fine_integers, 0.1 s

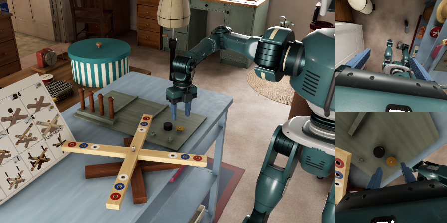R 188 -488 932, 1 0 -100, -91 40 -1, 51. L 315 157 1264, 0 0 -100, 0 -100 0, 110. Base. Camera 1158 112 1604, -72 -49 -50, -57 82 2
18788,-48789,93199,-17079,26224,-58,5135,31544,15689,126444,-31415,4,-2,11000,0,0,0

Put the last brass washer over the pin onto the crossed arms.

18787,-48776,90492,-17073,26212,-82,5135,31551,15689,126433,-31416,1,1,11000,-1,4,0
